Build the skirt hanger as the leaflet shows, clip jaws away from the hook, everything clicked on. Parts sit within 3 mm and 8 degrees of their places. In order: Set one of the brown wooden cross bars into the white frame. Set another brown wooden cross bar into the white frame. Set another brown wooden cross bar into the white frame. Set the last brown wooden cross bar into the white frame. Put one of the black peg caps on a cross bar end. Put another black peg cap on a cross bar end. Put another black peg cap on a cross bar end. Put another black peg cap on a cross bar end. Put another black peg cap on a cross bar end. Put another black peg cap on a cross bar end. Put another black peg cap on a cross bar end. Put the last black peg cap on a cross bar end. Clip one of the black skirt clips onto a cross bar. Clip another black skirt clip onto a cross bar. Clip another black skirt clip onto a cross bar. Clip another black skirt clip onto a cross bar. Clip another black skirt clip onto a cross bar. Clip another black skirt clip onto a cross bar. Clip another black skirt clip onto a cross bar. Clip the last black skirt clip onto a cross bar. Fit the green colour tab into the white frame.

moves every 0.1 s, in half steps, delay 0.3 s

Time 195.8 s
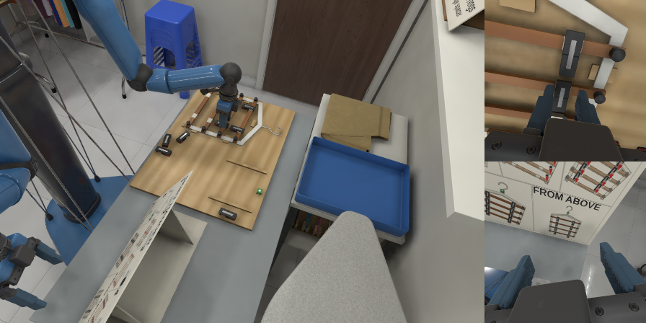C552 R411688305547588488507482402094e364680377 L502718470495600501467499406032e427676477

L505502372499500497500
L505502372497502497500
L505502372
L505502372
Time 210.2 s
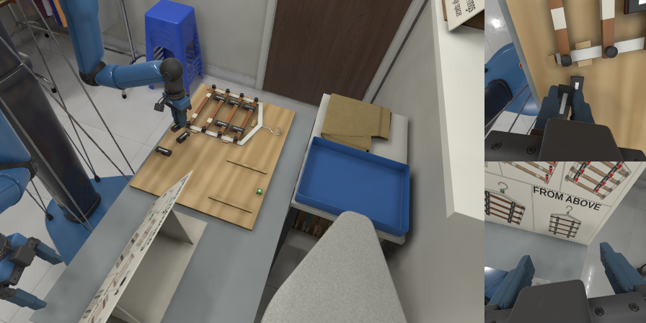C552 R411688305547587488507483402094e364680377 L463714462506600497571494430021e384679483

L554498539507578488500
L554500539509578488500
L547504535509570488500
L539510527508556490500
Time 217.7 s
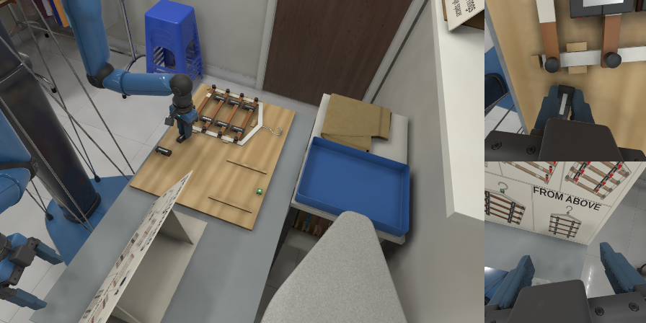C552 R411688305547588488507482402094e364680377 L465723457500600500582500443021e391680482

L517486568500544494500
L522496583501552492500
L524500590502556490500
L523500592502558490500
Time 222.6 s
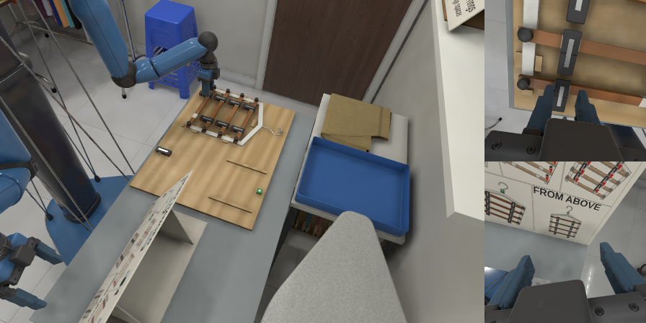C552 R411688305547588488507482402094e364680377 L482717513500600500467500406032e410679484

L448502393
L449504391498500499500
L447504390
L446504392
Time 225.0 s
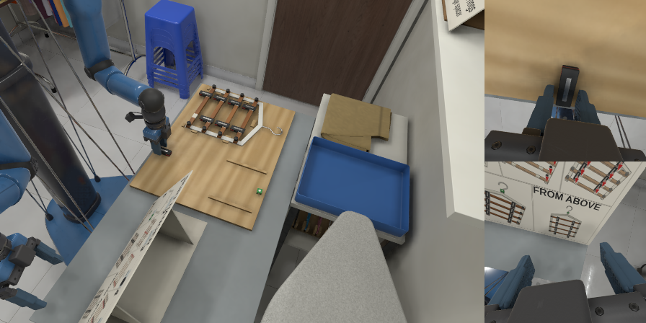C552 R411688305547588488507482402094e364680377 L445724436500600500466500406032e387679490

hold
hold
hold
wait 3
L500484500
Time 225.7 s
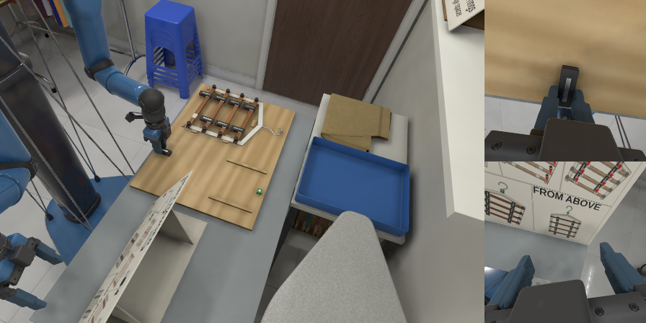C552 R411688305547588488507483402094e364680377 L445724436500600500466500406021e387679490

L499466502
L502454507499488497500
L508452514499472497500
L514468526499448497500
L520488537499428497500
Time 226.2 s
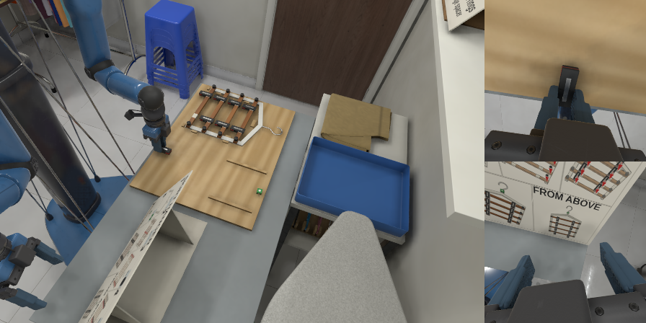C552 R411688305547588488507482402094e364680377 L445720436500600500466500406021e388679489

L522498544497416497500
L523500547495410496500
L523500547495410496500
L526500546495412496500
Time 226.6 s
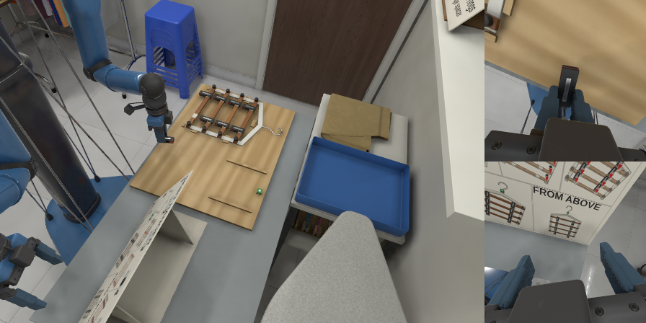C552 R411688305547588488507483402094e364680377 L448714442502600499503499400021e386679489

L526500546493410495500
L524500545493410497500
L523500547493410497500
L525500548491410496500
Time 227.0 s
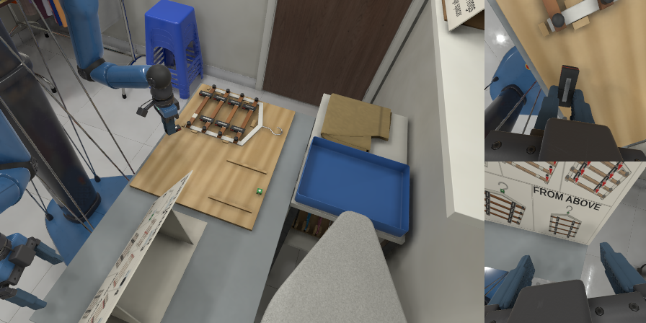C552 R411688305547587488507483402094e364680377 L454714453506600497572493431021e380678487

L523498547490412498500
L523498547490412498500
L526500546488410498500
L524500545485410499500
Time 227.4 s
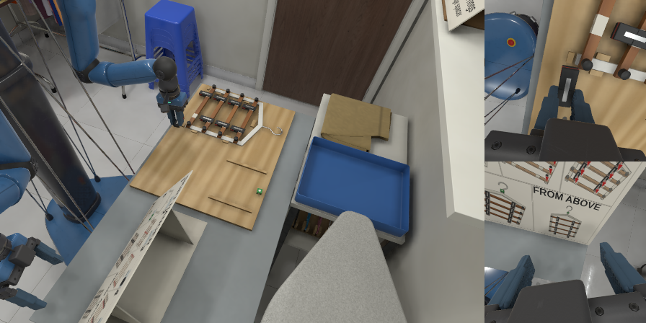C552 R411688305547587488507483402094e364680377 L459714464510599495599489493021e378678483

L524498545485410499500
L524500545487414500500
L521504542487422500500
L517510534487434500500
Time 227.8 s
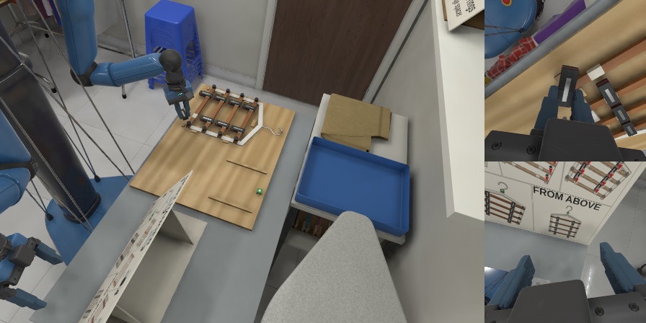C552 R411688305547588488507483402094e364680377 L464714473514599494585491551021e379678480

L511516521492458499500
L505522510497480501500
L501516503
hold
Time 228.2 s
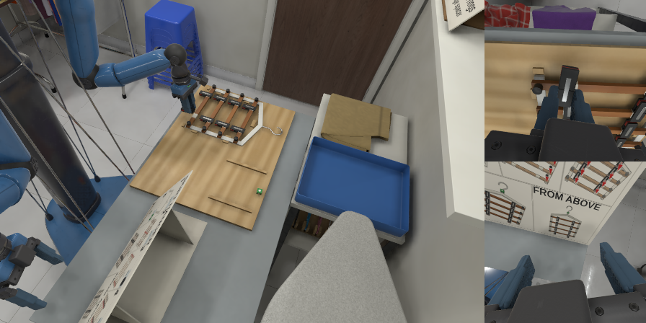C552 R411688305547588488507483402094e364680377 L468715482518598493542499591021e381678477

hold
L502504501
L504508500
L507508498
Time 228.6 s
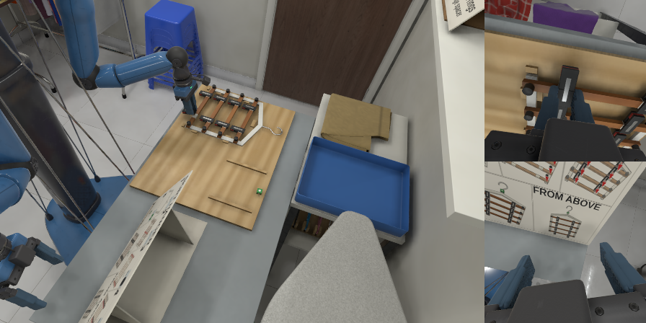C552 R411688305547588488507483402094e364680377 L469718483518598494533500594021e381678477

L508508496
L508508496
L508506496501500503500
L505506498504500512500
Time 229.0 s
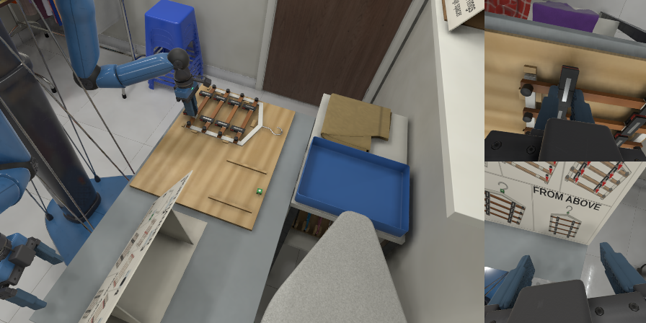C552 R411688305547588488507482402094e364680377 L471720483518598494534500594021e382679477

L500506500507500522500
L497508501509500522500
L497510501507500520500
L497516501504500512500
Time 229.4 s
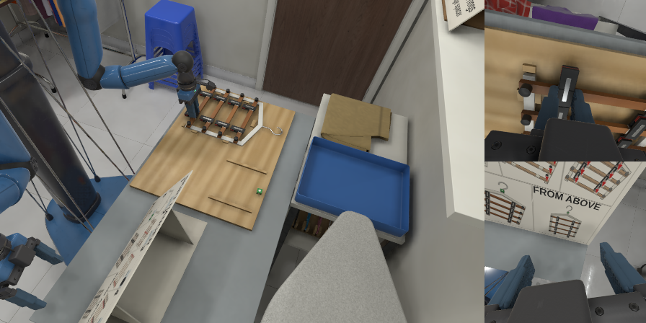C552 R410688305547587488507482402094e364680377 L471721482510599496533500594021e388679478

L497522501
L497522501
hold
hold
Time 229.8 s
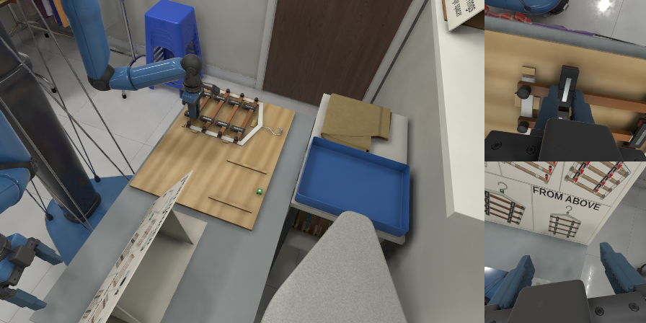C552 R410688305547587488507483402094e364680377 L471722482501600500534499594021e393680479

L497512501
L496502500499500502511
L496500500
hold
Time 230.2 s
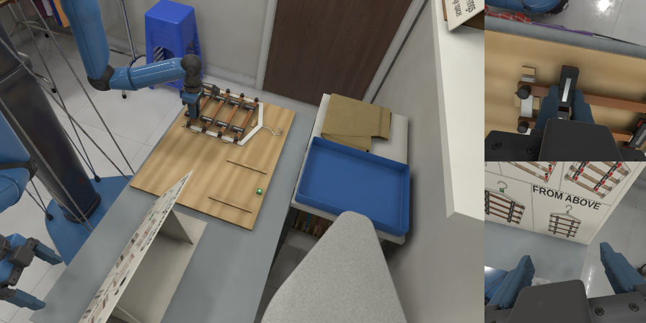C552 R410688305547587488507483402094e364680377 L471722482501600500534499594021e393680479

L497500501
hold
hold
hold
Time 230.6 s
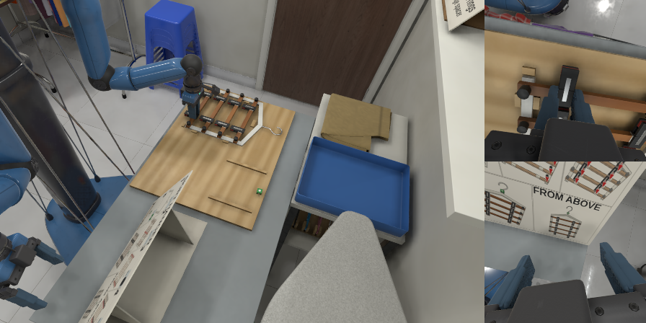C552 R411688305547588488507483402094e364680377 L471722482500600500534500594025e393680479

hold
L501484498
L505470493500504500500
L517466477498512499500
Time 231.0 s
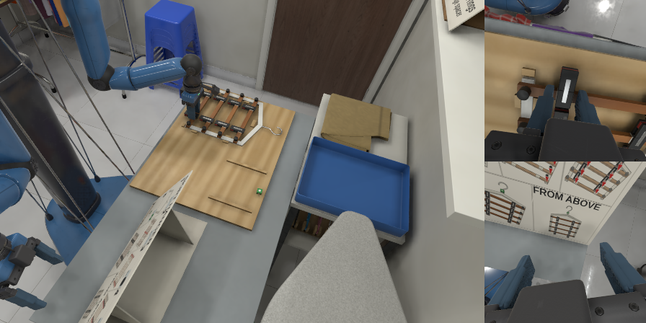C552 R411688305547588488507482402094e364680377 L471722482500600500534500594032e393680479

L533470457498522499500
L550478435499532497500
L561488418497540497500
L567492412497544497500
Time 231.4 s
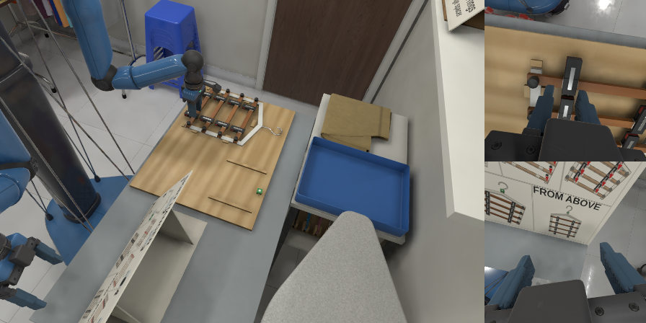C552 R410688305547587488507482402094e364680377 L474716479501600499539500592032e396680479

L567492412497544497500
L567492412497544497500
L567492412497546497500
L567492412496544494500
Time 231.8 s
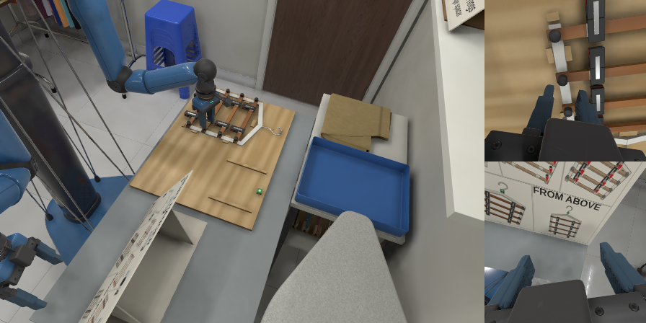C552 R411688305547588488507482402094e364680377 L489713459502600498568500573032e413679476

L568492410496544494497
L567494412498544495500
L567492412498544493500
L568492410498544493500
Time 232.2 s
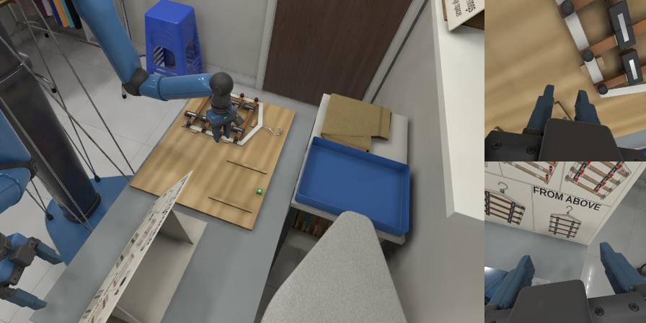C552 R411688305547588488507482402094e364680377 L504712439504600495589499546032e429674468

L568492410498544493500
L567492412498544493500
L568492415498544493500
L564492419498542493500
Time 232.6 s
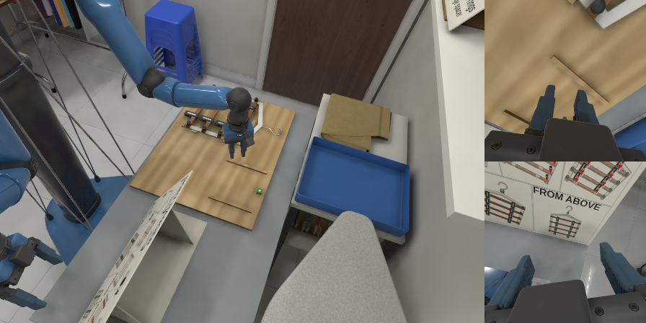C552 R411688305547588488507482402094e364680377 L517710422505600493598496518029e440668461

L557492427498538493500
L541494447498526495500
L525496469498516495500
L511498487
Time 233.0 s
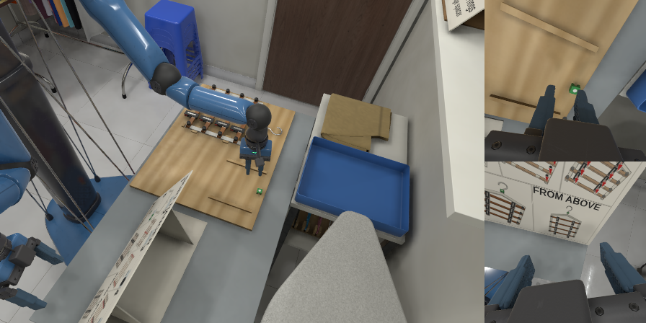C552 R411688305547588488507482402094e364680377 L531709403507599491599492486029e455654449

hold
L501500503500500500500
hold
L502500501
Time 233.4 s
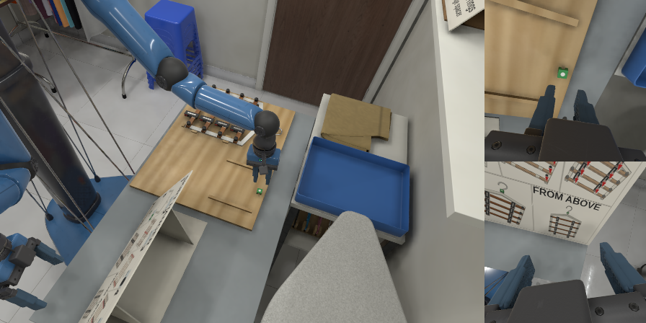C552 R411688305547588488507483402094e364680377 L535708397508599489596489475029e461645443

hold
R500500500 L500500500
R500510500e500510500 L500510500e500510500
R499526502e500526500 L500526500e500526500
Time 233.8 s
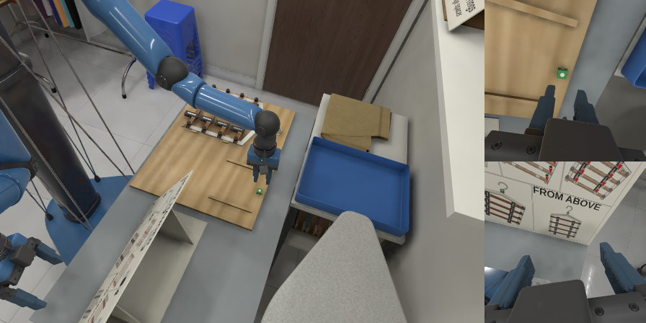C552 R411688305547588488507483402094e364680377 L536708397508599489596489475029e462644443

R499538502e500538500 L500536500e497540501
R500536500e501538498 L500536500e497540501
R501526498e501528498 L500528500e500530500
hold
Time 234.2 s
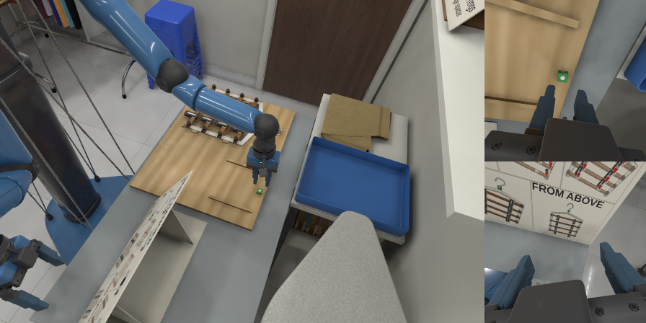C552 R411692305547588488507483402094e364683377 L536712397508599489596489475029e462647443

hold
R497500501
hold
hold
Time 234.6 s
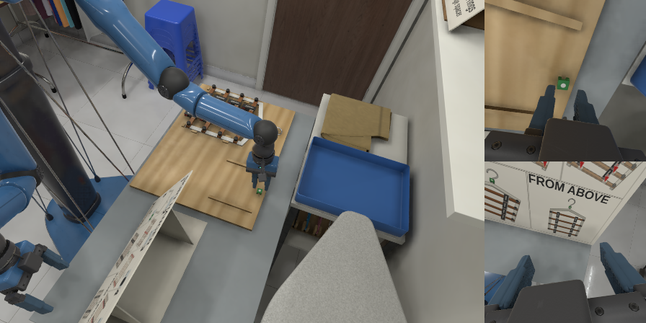C552 R411697305547588488507482402094e364689377 L536717397508599489596489475029e462653443

L500516500507500498500
L499532502515500495500
L497540501512500496500
L500538500507500498500
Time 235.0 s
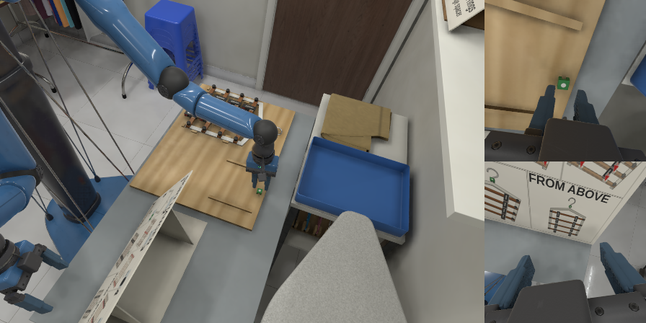C552 R411697305547587488507482402094e364689377 L536717397508599490596489475029e462653443

L500522500
hold
hold
L500500500500500500471
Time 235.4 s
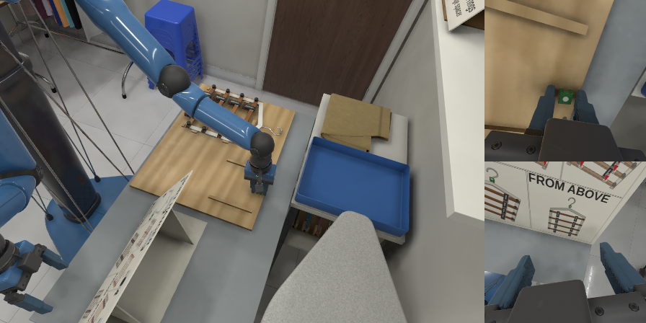C552 R410697305547588488507483402094e364689377 L535726397510599498596490474029e463649440

L500500500
hold
hold
hold
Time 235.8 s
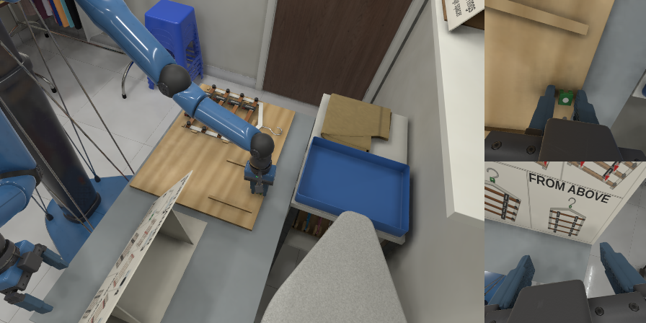C552 R410697305547588488507482402094e364689377 L536726397510599498596489474029e463648439

hold
hold
hold
R500494500 L500494500
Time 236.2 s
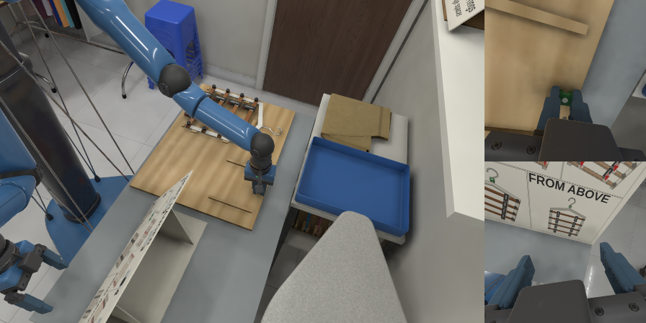C552 R411697305547588488507482402094e364689377 L535726397510599498596490474017e463648439

R500482500e500482500 L500482500e499484502
R500466500e499464502 L500468500e500466500
R500460500e499458502 L500458500e500456500
R499466502e499464502 L497466501e500464500
R499480502e499478502 L498480499e500480500
L500494500
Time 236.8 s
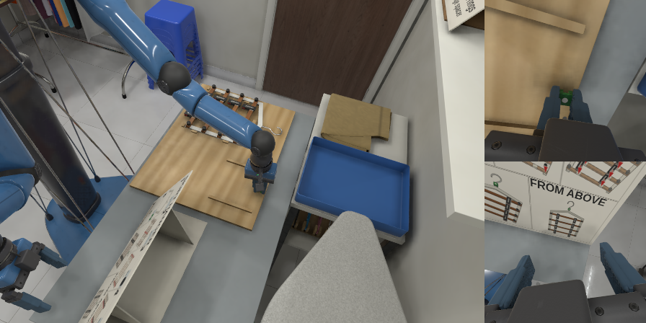C552 R411693305547588488507482402094e364685377 L536722397510599498596489474017e463644440

hold
hold
hold
L499498502
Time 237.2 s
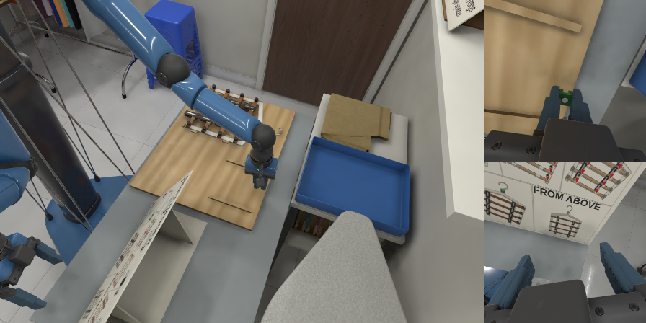C552 R410688305547588488507482402094e364680377 L535717397510599498596489474017e463639439

L500498513500494500500
L503500527497486501500
L507500550497472503500
L507500573497460503500
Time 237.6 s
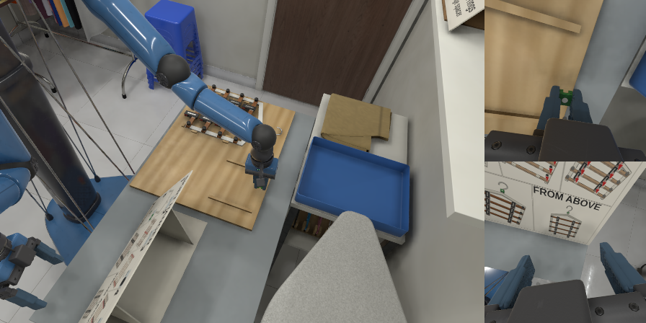C552 R411688305547588488507483402094e364680377 L535717398510599498596490475017e463640440

L509498589496452505500
L511498596498448506500
L510498598498446506500
L510500598498446506500
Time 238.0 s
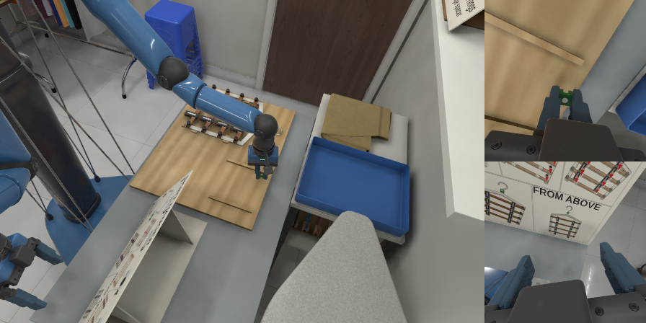C552 R411688305547588488507483402094e364680377 L537717410509600497600491499017e461647446

L510500598499448504500
L510500598499448504500
L508500597500446504500
L510498598500446504500
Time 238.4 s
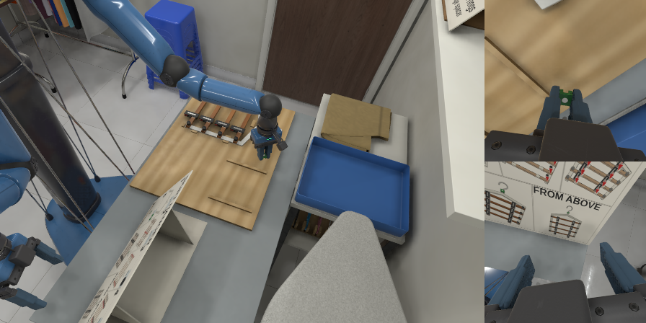C552 R411688305547588488507483402094e364680377 L540717435506600498590496544017e460653460

L510500598500446504500
L511500596500448504500
L509498589500452504500
L508500580501456503500
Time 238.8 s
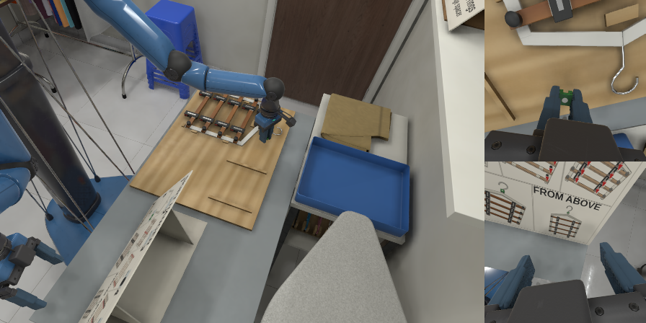C552 R411688305547587488507483402094e364680377 L542717454503600499568499573017e461655467

L506502558502468501500
L504504534500482500500
L501502513500492500500
L500500504
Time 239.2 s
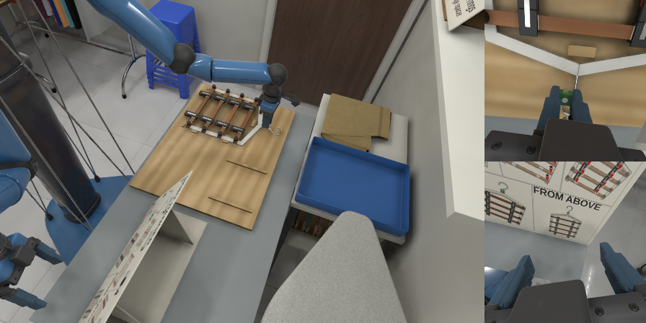C552 R411688305547588488507482402094e364680377 L544717472500600500539500592017e463653475

hold
hold
L501510498
L503522499
L503526499
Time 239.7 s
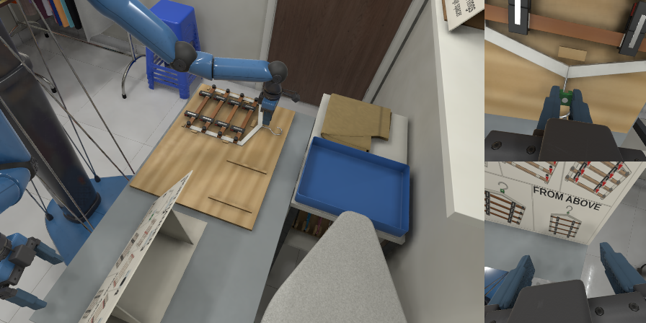C552 R411688305547588488507483402094e364680377 L544718475500600500533500594017e464652477

L501522498
L500520500
L500518500
L500516500
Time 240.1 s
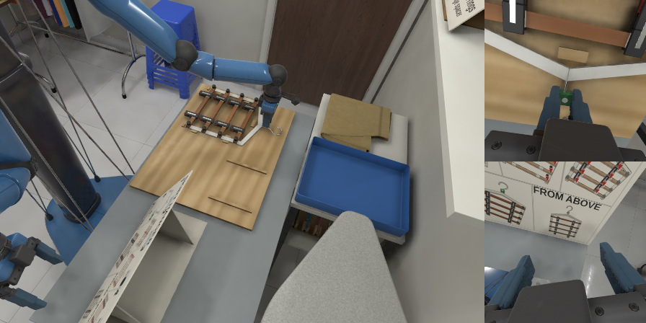C552 R411688305547588488507482402094e364680377 L544722475500600500533500594017e465651477

L498514499
L500514500
L498518499
hold
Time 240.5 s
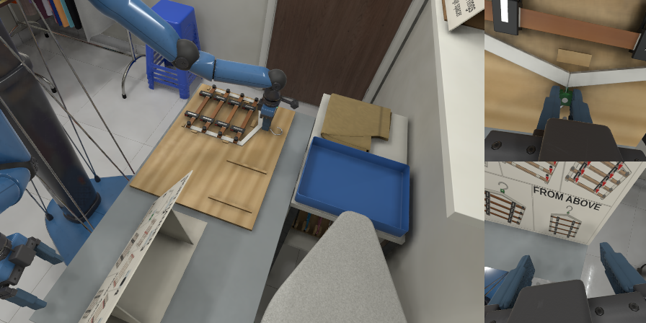C552 R411688305547588488507482402094e364680377 L544726475500600500533500594017e466650477

hold
L500508500
L498502499499502502511
L498500499
